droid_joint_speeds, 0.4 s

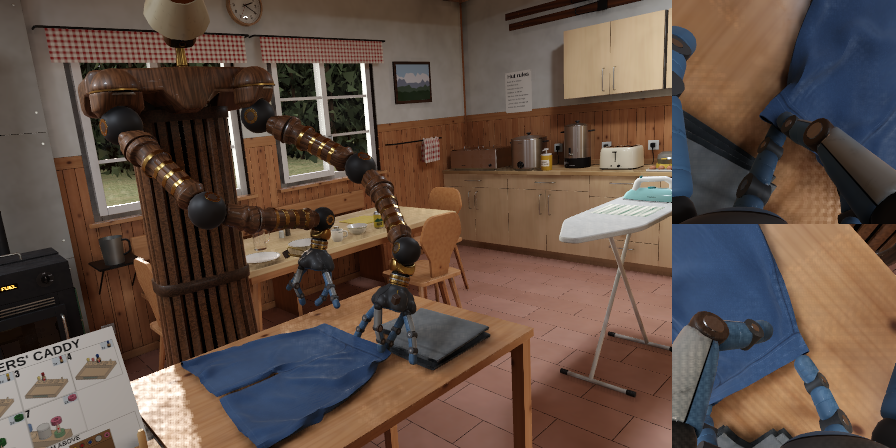R joints -14 54 -95 79 55 -97 5, 409 200 910, 3 -31 -95, -4 95 -31, 40, tips 0 -30 179, 146 0 157, 0 30 179, -146 0 157. L joints 37 63 -110 53 107 -50 101, 764 223 854, 3 -43 -90, 6 -90 43, 0, tips 0 3 179, 116 0 177, -4 -12 184, -115 0 177. Torso joints 572. Base. Camera 1796 -564 1481, -82 53 -20, 56 82 -10

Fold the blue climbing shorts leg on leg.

[0.32, -0.03, 0.02, 0.33, -0.06, -0.09, 0.31, 0.79, 0.000, 0.000, 0.000, 0.000, 0.000, 0.000, 0.000, 0.000, 0.000, 0.000, 0.000, 0.000, 0.00, 0.00, 0.00, 0.00, 0.00, 0.00, 0.00, 1.00, 0.000, 0.000, 0.000, 0.000, 0.000, 0.000, 0.000, 0.000, 0.000, 0.000, 0.000, 0.000, 0.000, 0.000, 0.000, 0.000]
